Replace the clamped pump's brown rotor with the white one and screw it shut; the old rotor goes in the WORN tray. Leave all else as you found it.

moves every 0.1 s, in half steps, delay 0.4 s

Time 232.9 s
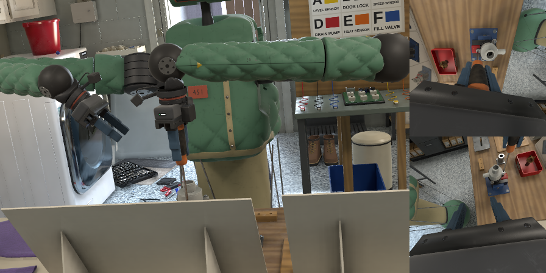C516 R437588591570571490487500401055e307546684 L475595553500600500531500595029e600552569

L501496503500384500500e494492498
L504496501499386502500
L504496501499384502500e494486500
L503498503500386500500
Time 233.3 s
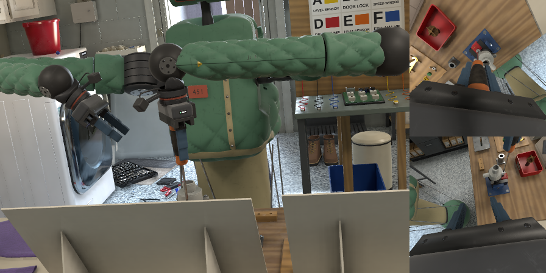C516 R437588591570571490487500401055e307546684 L475595554500600500452500588029e600549569

L501496503502388501500e492486499
L501496503500386500500
L501496503499386502500
L501498503499384502500e496488501
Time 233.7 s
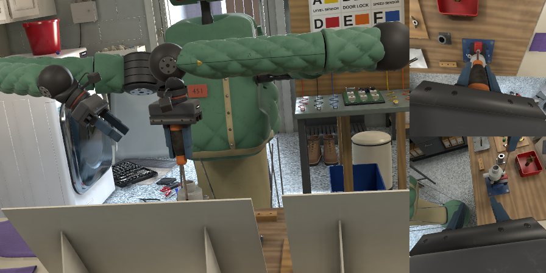C516 R437588591570571490487500401055e307545684 L475595554500600499403500525029e601545570

L504498501500400500500
L504500501500476500500
L503504503500562500500e494520494
L503504503500608500500
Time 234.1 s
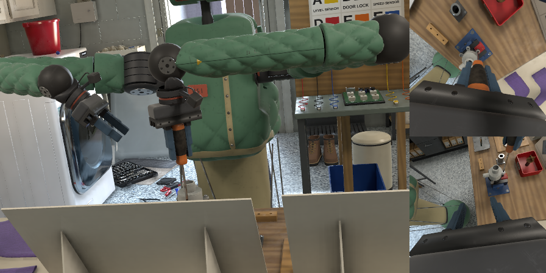C516 R437588591570571490487500401055e307545684 L475595554500600500415500448029e600542571

L504502501498616499500e490524493
L504500501498616499500
L504500501498620499500
L502500501499620497500e490524493
